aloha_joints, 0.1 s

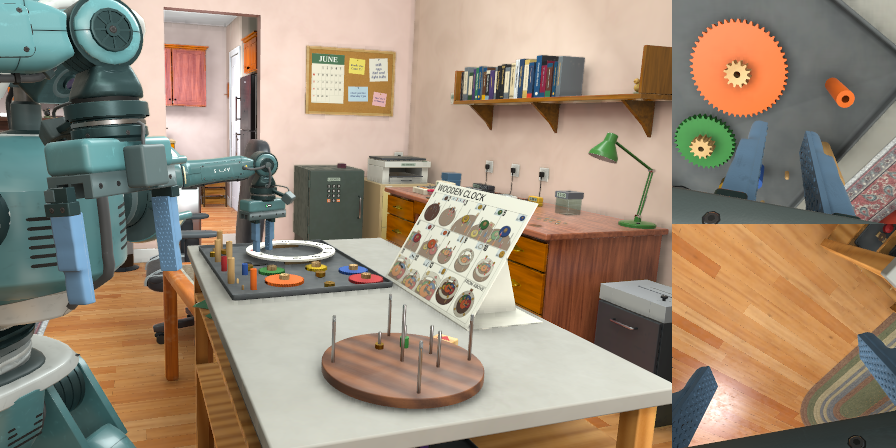R joints 140 51 -109 118 -60 92 -117, 363 -199 282, 12 0 -99, 0 100 0, 110. L joints 95 136 -87 91 -93 96 -72, 40 683 103, 0 0 -100, -46 -89 0, 27. Torso joints 321. Base. Camera 718 -620 424, -34 92 -17, 94 35 3
[1.655, 2.370, -1.520, 1.593, -1.627, 1.683, -1.262, 0.24, 2.438, 0.895, -1.898, 2.063, -1.049, 1.599, -2.042, 1.00, 0.321, 0.000, 0.000, 0.000]

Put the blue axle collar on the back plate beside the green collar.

[1.680, 2.381, -1.533, 1.443, -1.666, 1.672, -1.426, 0.24, 2.432, 0.898, -1.903, 2.072, -1.057, 1.591, -2.039, 1.00, 0.325, 0.000, 0.000, 0.000]
